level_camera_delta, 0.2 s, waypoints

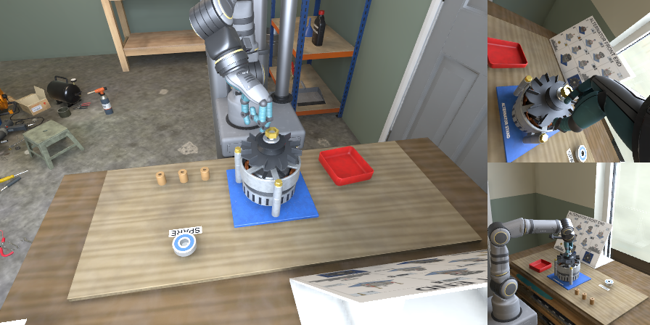R 21 334 489, 0 100 -1, 68 -1 -74, 21, tips 12 14 104, 14 57 105, 6 37 62. Base. Camera 527, -1 67 74, 100 1 0

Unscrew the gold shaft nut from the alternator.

R531501482500502501505t499498499i497511501m500500500 B501500500
